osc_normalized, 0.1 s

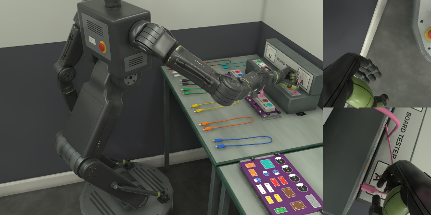R 635 -507 922, 54 -78 -33, 83 56 5, 7, tips 16 32 106, 18 63 108, 7 44 72, -10 41 62, -21 39 56. L -161 303 439, -69 -32 -65, -40 -59 71, 36, tips 15 -21 124, 21 -72 126, 4 -73 125, -12 -73 122, -27 -75 109. Base. Camera -649 -1121 1668, 52 65 -55, 77 -63 -1

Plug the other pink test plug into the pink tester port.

[0.000, 0.000, 0.000, 0.000, 0.000, 0.000, 0.89, 0.002, 0.016, 0.000, 0.003, -0.015, 0.000, 0.000, -0.001, 0.007, 0.000, 0.000, 0.000, 0.000, -0.001, 0.006, 0.000, 0.000, 0.000, 0.000, 0.000, 0.000, 0.24, 0.000, 0.000, 0.000, 0.000, 0.000, 0.000, 0.000, 0.000, 0.000, 0.000, 0.000, 0.000, 0.000, 0.000, 0.000, 0.000, 0.000, 0.000]
